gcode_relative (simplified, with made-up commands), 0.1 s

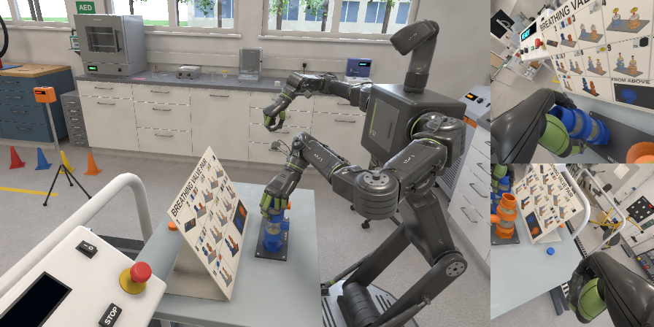R 422 -258 249, 1 -1 -100, 90 43 1, 0, tips 18 41 103, 20 52 106, 7 44 64, -10 42 57, -22 41 52. L 479 168 144, -1 1 -100, -78 -63 0, 53, tips 15 -12 125, 24 -80 125, 6 -80 125, -10 -40 66, -21 -39 59. Base. Camera 648 983 692, -8 -90 -43, -100 8 3

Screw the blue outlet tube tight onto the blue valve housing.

T1 G91 G1 X0.0 Y0.0 Z0.0 A0.0 B0.0 C0.0 S0.5
T1 M100 (thumb) 0.6 2.4 -2.3
T1 M100 (index) 0.6 -1.7 -1.9
T1 M100 (middle) 0.0 0.6 -2.2
T1 M100 (ring) 0.1 1.0 -1.5
T2 G91 G1 X0.4 Y0.0 Z-0.6 A-0.2 B0.2 C-11.4 S36.1
T2 M100 (thumb) 0.0 -3.4 -0.5
T2 M100 (index) -0.1 1.7 0.0
T2 M100 (middle) 0.0 1.5 -0.5
